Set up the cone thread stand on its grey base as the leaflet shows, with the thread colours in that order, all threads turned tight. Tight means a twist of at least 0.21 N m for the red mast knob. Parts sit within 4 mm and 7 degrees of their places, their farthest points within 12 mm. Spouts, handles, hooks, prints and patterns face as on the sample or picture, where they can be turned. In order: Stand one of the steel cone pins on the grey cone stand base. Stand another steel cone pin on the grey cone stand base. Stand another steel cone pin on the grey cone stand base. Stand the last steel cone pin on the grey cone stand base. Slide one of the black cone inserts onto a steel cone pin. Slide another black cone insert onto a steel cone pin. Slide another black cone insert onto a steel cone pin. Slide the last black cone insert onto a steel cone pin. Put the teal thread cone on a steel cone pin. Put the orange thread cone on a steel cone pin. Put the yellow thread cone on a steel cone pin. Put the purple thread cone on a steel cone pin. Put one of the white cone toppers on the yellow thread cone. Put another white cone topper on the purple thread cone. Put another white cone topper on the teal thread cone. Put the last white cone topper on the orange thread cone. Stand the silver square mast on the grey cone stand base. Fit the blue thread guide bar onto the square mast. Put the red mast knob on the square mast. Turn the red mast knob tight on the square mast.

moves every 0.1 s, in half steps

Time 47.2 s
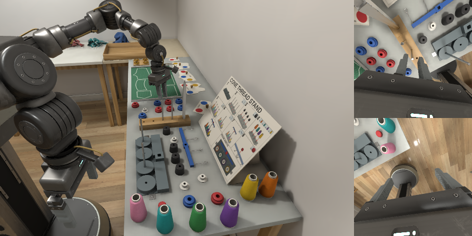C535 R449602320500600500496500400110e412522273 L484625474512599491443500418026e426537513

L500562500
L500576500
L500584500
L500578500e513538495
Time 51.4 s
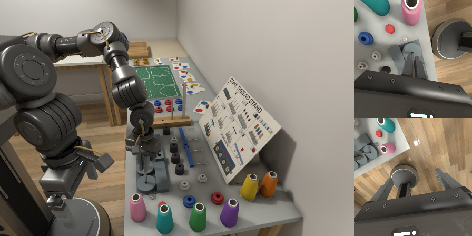C535 R449603320500600500496500400110e412522273 L472642375496599486406500533007e443547433

hold
hold
hold
L499504502
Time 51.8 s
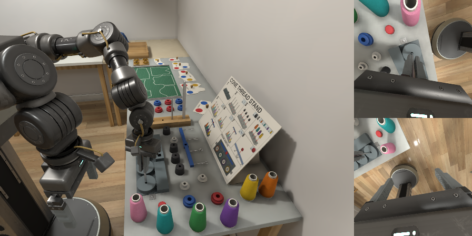C535 R449603320500600500496500400110e412522273 L472642375496599486406501533007e443547433

L499508502
L501514503
L502518501
L500520500
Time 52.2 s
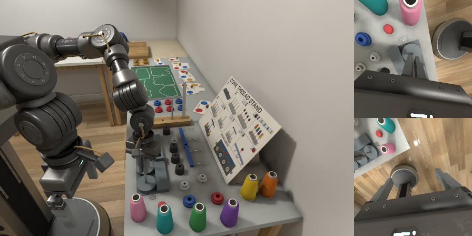C535 R449602320500600500496500400110e412522273 L472645375495599486406500533007e443548433

L500518500
L500524500
L500528500
L500532500
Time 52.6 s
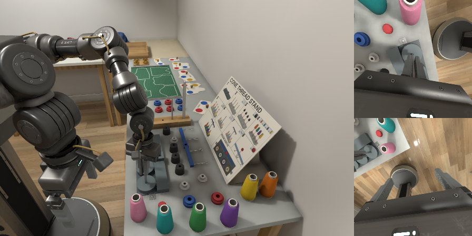C535 R448602320500600500496500400110e412522273 L472647375496599486406501533007e443550433

L500534500
hold
hold
L500508500
L500500500501500503519
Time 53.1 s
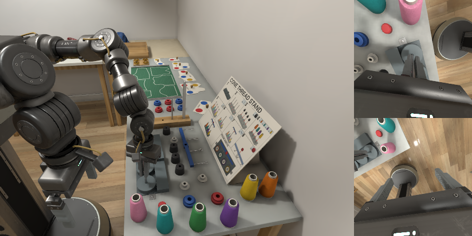C535 R448602320500600500496500400110e412522273 L472649375496599486406501533007e443552432

hold
L499498502500500500500
hold
L499494502
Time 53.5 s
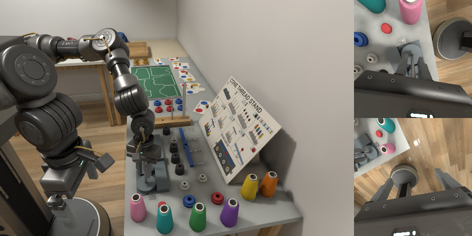C535 R449602320500600500496500400110e412522273 L472648375495599486406500533026e443551433

L500484500
L503468499
L500444500
L499424504
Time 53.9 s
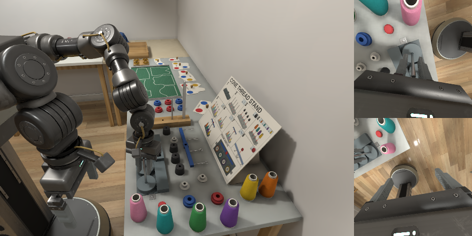C535 R449603320500600500496500400110e412522273 L472642375495599486406500533026e443547433

L504406519503504499500
L509402540507506497500
L516414566509508497500
L521432591508508498500
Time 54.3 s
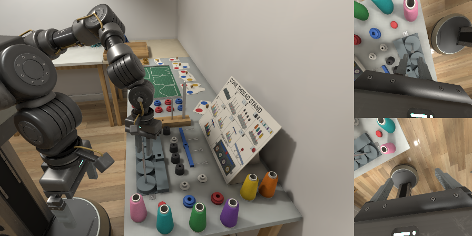C535 R449602320500600500496500400110e412522273 L474624382497599490407501536026e440533439

L526452609508508498500
L528466616509508497500
L527478617509508497500
L528486620509508497500
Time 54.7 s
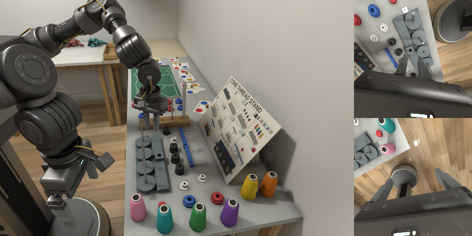C535 R449602320500600500496500400110e412522273 L479616405498600496409500542026e439524452

L528492620508508496500e497490573
L529498618508508496500e500504575
L529502618508508496500e502512572
L529506621509508497500e499510567
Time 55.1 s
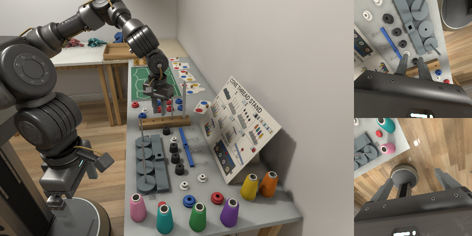C535 R449602320500600500496500400110e412522273 L484615429501600501412500547026e439524468

L529508618509508497500e497514565
L529510618508508496500e496516563
L529514618508508496500
L529518618509508494500
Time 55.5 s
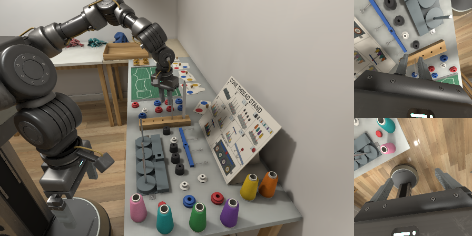C535 R449603320500600500496500400110e412522273 L490617453504600506415500552026e437526481

L528520613509506494500e494518552
L526520604508506496500e497530551
L520522586507506497500e498526539
L515520561505504496500
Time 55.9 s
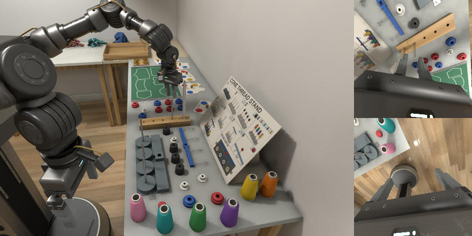C535 R449602320500600500496500400110e412522273 L495621475507599511417500556026e436531490

L508512532
hold
hold
hold
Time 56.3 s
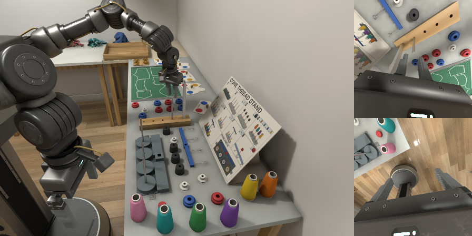C535 R449602320500600500496500400110e412522273 L496623479508599512417500556026e436532492

hold
L500518500
L500538500
L500562500
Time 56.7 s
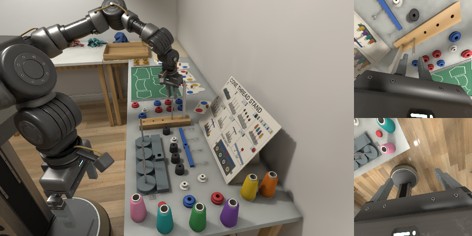C535 R449602320500600500496500400110e412522273 L496626478509599512417500556026e437534492

L500576500
L500582500
L500578500
L500560500
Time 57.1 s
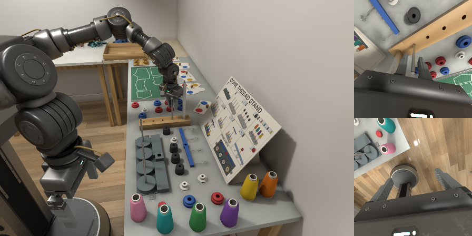C535 R449602320500600500496500400110e412522273 L496642479508599512417500556026e440544492

L498542499500502500500
L500520500
hold
hold
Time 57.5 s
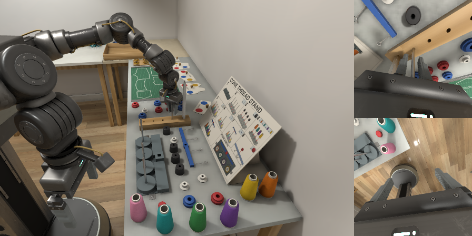C535 R449602320500600500496500400110e412522273 L496648479508599512418500557026e441548491

L501498498500500500474
hold
hold
hold
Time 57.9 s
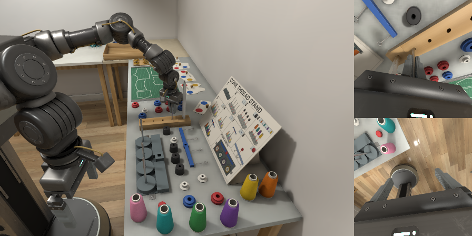C535 R449603320500600500496500400110e412522273 L496648478508599512418500557008e441548491

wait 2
L499498502
L499486502
L500470500
L499452497
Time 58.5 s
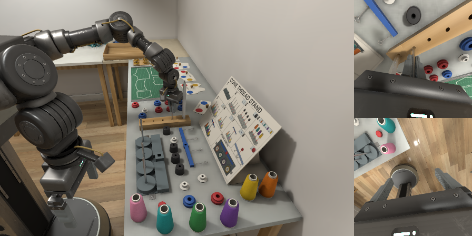C535 R449603320500600500496500400110e412522273 L496645479508599512418500557007e440546491

L496440495500498500500
L488440478500492500500
L474450456500486500500
L462468428500480500500
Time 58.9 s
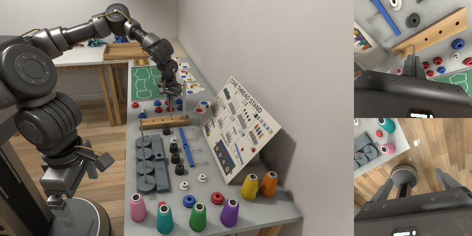C535 R449602320500600500496500400110e412522273 L494634474508599513415500553007e439539491

L453484408500478500500
L447498397500476500500
L447506397500476500500
L447512397499476502500
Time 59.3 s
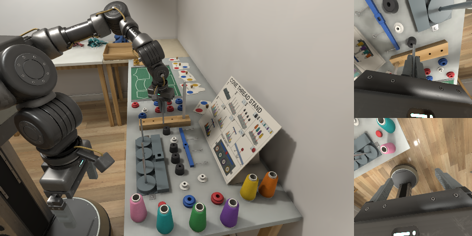C535 R449603320500600500496500400110e412522273 L484633455507599514408501538007e441537484

L447516397499476502500
L446518398499474502500
L446520398500474500500
L449522403500476500500e513516424
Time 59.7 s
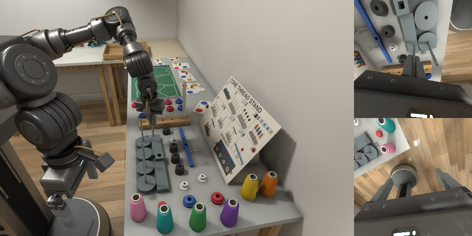C535 R449602320500600500496500400110e412522273 L473636434503599515402500521007e444540471

L455524409500478500500
L463524427500482500500
L475522452500488500500
L487514477
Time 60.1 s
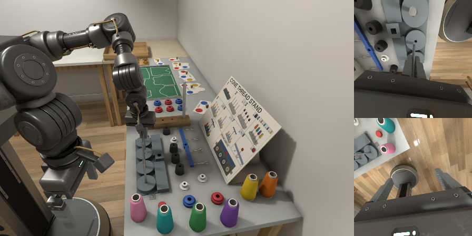C535 R449603320500600500496500400110e412522273 L466641419502599515400500509007e446544458

L496506492
hold
hold
hold
L500504500500498500500
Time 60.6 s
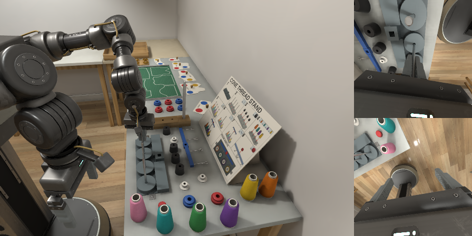C535 R449602320500600500496500400110e412522273 L465642418501599515400500508007e446545458

L500508500
L500514500
L500518500
L497520501
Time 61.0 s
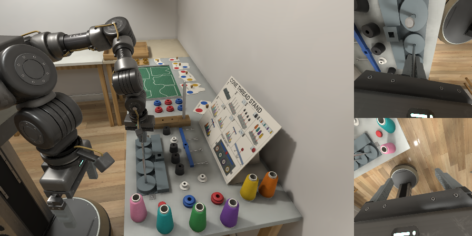C535 R449602320500600500496500400110e412522273 L465644418501599515400500508007e446547457

L500520500
L499524502
L500528500
L500532500
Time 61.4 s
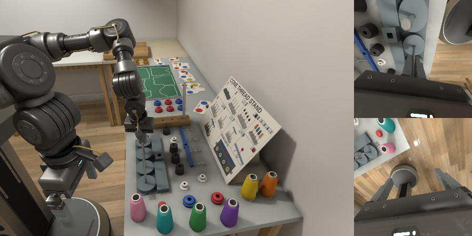C535 R448602320500600500496500400110e412522273 L465647418502599515400501508007e447548457

L502532501
L500526500
hold
hold
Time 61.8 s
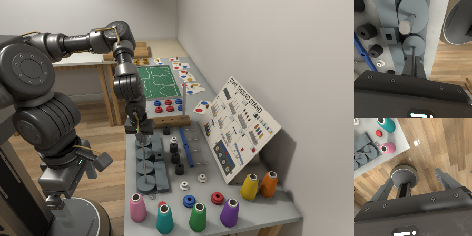C535 R448602320500600500496500400110e412522273 L465648418502599516400501507007e447550456

hold
L499510502
L499500502499502502519
hold
L500498500
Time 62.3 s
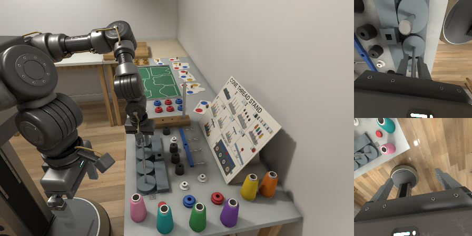C535 R449603320500600500496500400110e412522273 L465649418501599515400500508026e447550457

L499498502
L500494500
L500484500
L500466500
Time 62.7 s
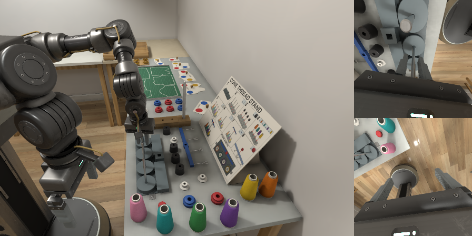C535 R449602320500600500496500400110e412522273 L465646417501599515400500508026e447549457

L500444500e491452503
L500424500498498499500e483428503
L502408501490496501500e479420527
L504400508483492500500
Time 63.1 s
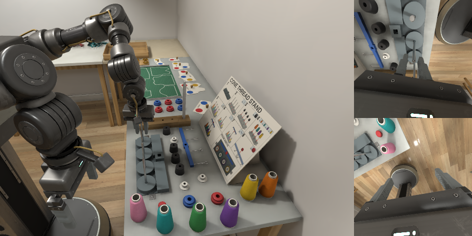C535 R449602320500600500496500400110e412522273 L466630418501599511400501507026e444536459

L512408522479490503500
L522422539479490503532
L535460560477490502500
L541496571477490502500
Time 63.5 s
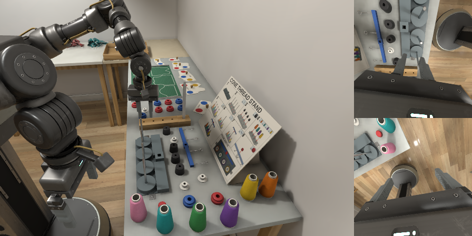C535 R449602320500600500496500400110e412522273 L470618426500600496400500499040e439528476

L544532578477490502500
L543552575477490499500
L541566571477488499500
L537570566478490497500
